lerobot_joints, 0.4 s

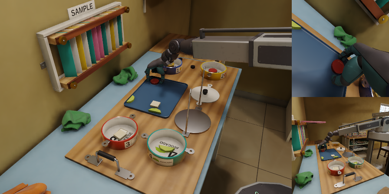R joints 40 76 214 14 -41 -22, 676 -462 31, 0 0 -100, 91 -42 0, 57, tips 15 12 122, 24 84 123, 7 84 123, -9 31 78, -18 33 70. Torso joints 694. Base. Camera 629 539 640, 8 -81 -58, -100 -8 -2
{"j1.pos": 39.6, "j2.pos": 76.4, "j3.pos": 213.6, "j4.pos": 13.5, "j5.pos": -41.3, "j6.pos": -21.9, "grip.pos": 62, "thumb_x.pos": 14.8, "thumb_y.pos": 11.6, "thumb_z.pos": 122.2, "index_x.pos": 24.0, "index_y.pos": 84.0, "index_z.pos": 123.3, "middle_x.pos": 6.6, "middle_y.pos": 83.7, "middle_z.pos": 123.4, "ring_x.pos": -8.7, "ring_y.pos": 31.1, "ring_z.pos": 78.3, "little_x.pos": -18.4, "little_y.pos": 32.5, "little_z.pos": 70.3, "t1.pos": 694.3, "forward.pos": 0.0, "left.pos": 0.0, "turn_left.pos": 0.0}

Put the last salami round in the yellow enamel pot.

{"j1.pos": 39.6, "j2.pos": 76.4, "j3.pos": 213.9, "j4.pos": 13.5, "j5.pos": -41.5, "j6.pos": -21.9, "grip.pos": 52, "thumb_x.pos": 14.8, "thumb_y.pos": 17.1, "thumb_z.pos": 122.2, "index_x.pos": 24.0, "index_y.pos": 82.1, "index_z.pos": 123.4, "middle_x.pos": 6.6, "middle_y.pos": 74.9, "middle_z.pos": 123.4, "ring_x.pos": -8.7, "ring_y.pos": 31.0, "ring_z.pos": 77.9, "little_x.pos": -18.0, "little_y.pos": 32.6, "little_z.pos": 70.4, "t1.pos": 694.2, "forward.pos": 0.2, "left.pos": 0.0, "turn_left.pos": 0.0}
